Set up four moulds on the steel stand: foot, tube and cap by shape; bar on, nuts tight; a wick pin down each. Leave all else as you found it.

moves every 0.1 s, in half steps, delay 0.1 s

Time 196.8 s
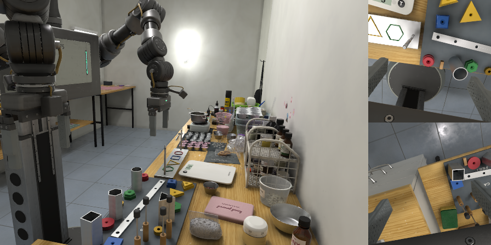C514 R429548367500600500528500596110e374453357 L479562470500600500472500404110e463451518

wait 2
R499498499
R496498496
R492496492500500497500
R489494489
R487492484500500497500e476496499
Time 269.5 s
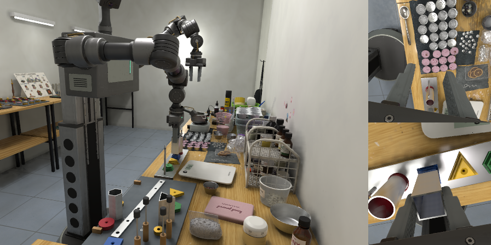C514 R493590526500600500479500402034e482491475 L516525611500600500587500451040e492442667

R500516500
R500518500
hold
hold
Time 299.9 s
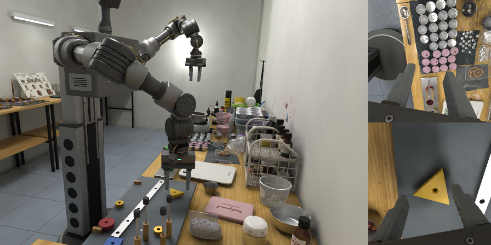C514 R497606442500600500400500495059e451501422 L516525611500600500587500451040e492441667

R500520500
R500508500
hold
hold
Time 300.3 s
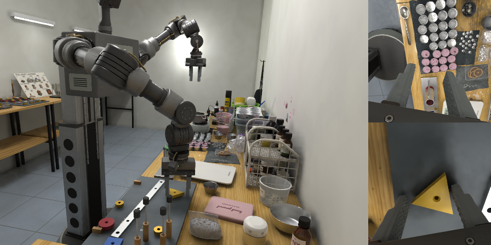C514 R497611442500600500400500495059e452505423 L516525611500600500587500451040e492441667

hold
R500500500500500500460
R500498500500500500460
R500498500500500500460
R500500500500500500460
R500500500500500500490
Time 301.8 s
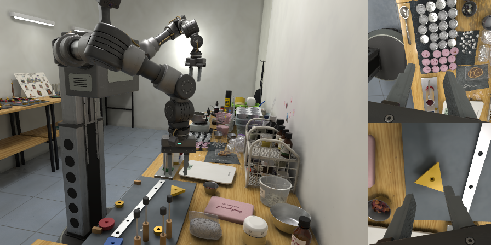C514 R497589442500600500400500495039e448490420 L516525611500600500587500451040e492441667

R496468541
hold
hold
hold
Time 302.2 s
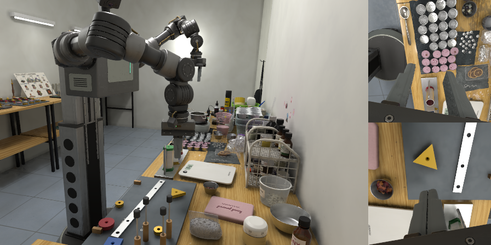C514 R496580449501600500400501498000e449485421 L516525611500600500587500451040e492441667

R500512494500500500540
R503528492500500500540
R504552484500502500540
R506570477500502500540
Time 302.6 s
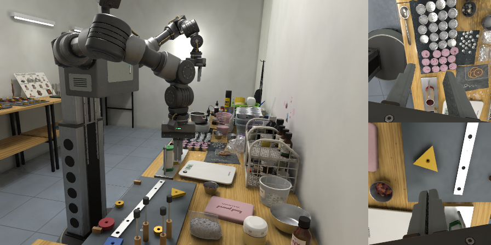C514 R496582448500600500400500498008e449486421 L516525611500600500587500451040e492441667

R504580473500502500537
R506578475
R506562480
R504544487
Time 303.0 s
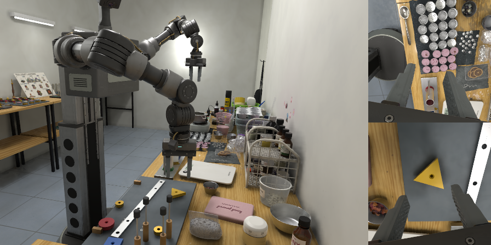C514 R498597444500600500400500499060e450496421 L516525611500600500587500451040e492441667

R501522493
hold
hold
R499498501500502500500
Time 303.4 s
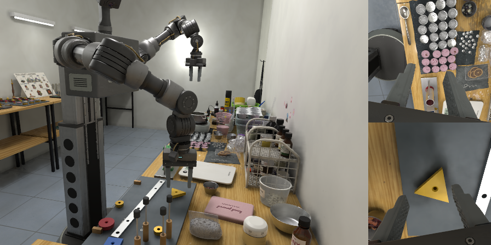C514 R498603442500600500400500499060e451500422 L516525611500600500587500451040e492441667

hold
hold
R501518501
R501534501
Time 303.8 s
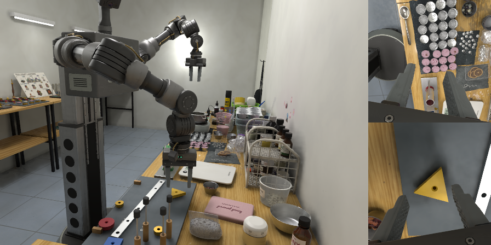C514 R498603442500600500400500500060e451501422 L516525611500600500587500451040e492441667

R500540500
R500534500e510516510
R500520500
hold
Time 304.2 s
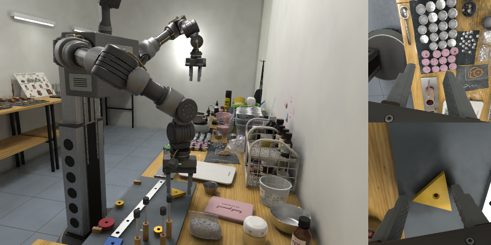C514 R498610442500600500400500500060e452505424 L516525611500600500587500451040e492441667

hold
hold
R500500500
R500500500500500500460
R500500500500500500460
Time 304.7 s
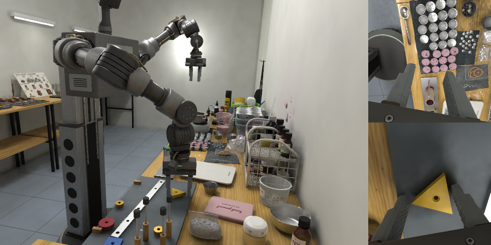C514 R498611442500600500400500500060e452505424 L516525611500600500587500451040e492441667

R499500501500500500460
R500500500500500500460
R500500500500500500490
R500500500500500500490
R500488500500500500490
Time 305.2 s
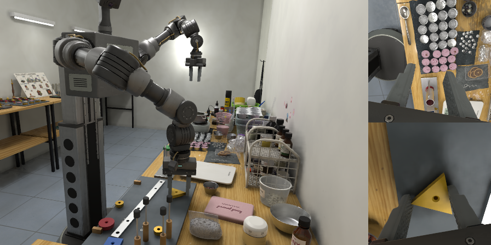C514 R498611442500600500400500500049e452505424 L516525611500600500587500451040e492441667

R500468500
R500440500
R500412500
R497396503
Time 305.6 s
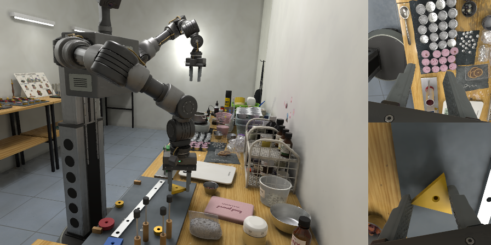C514 R498605442500600500400500500049e451501422 L516525611500600500587500451040e492441667

R499390510
R496404533501502501500
R494426565501506501500e514450517
R490448592500508503500e528462528
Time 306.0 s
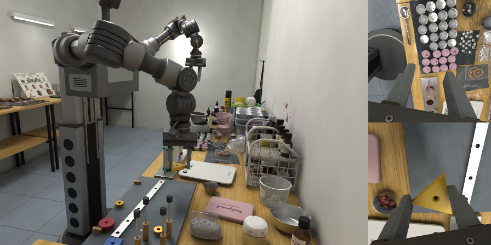C514 R498584445501600500400501501049e449489420 L516525611500600500587500451040e492441667

R490462603499508501500
R490472609500510500500e541478541
R490480609501510501500e547472552
R489486610501510501500e548476556
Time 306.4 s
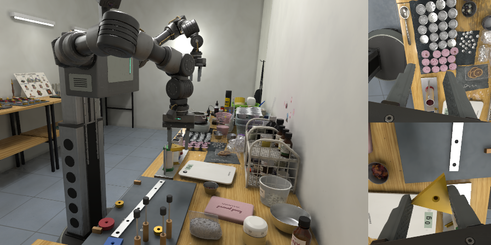C514 R496576464500600499400500507049e455482427 L516525611500600500587500451040e492441667

R490492612501508501500e551488565
R489498610500508500500e551500568
R489502610500510500500
R489514607500510500500
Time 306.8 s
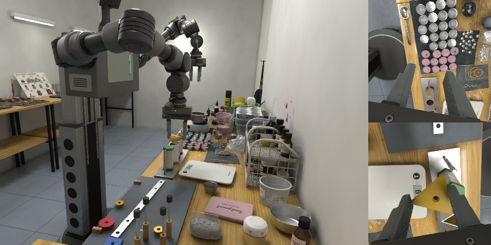C514 R494574487500600500401500513049e466479440 L516525611500600500587500451040e492441667

R490526606503508500500
R493540583501506499500
R494546548500504500500
R497540517
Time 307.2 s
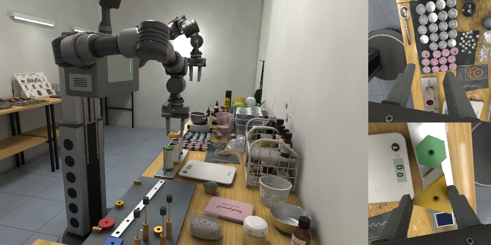C514 R492578507500600500402500519049e475485455 L516525611500600500587500451040e492441667

R499522501
hold
hold
hold
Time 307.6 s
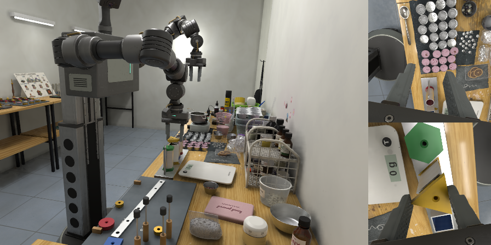C514 R491584509500600500402500520049e476489457 L516525611500600500587500451040e492441667

R501504501
R500510500501502499500
R500514500
R499514499
